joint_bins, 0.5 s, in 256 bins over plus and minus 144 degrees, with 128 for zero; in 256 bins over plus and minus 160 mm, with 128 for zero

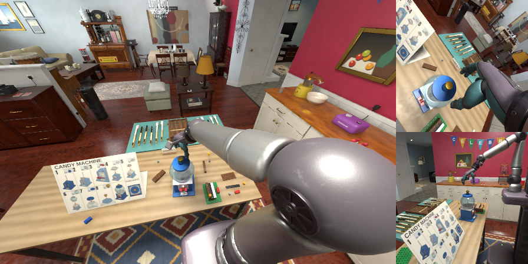R joints 32 0 45 118 16 27 -24, 458 129 352, 0 0 -100, 91 42 0, 77, tips 15 1 125, 24 93 126, 7 93 126, -10 40 66, -21 40 59. Torso joints 754. Base. Camera 24 137 853, 73 -15 -66, -20 -98 0

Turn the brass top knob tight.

129 122 124 129 132 132 127 255 128 128 128 128 131 126 128 128 128 128 128 128 128 128 128 128 128 128 128
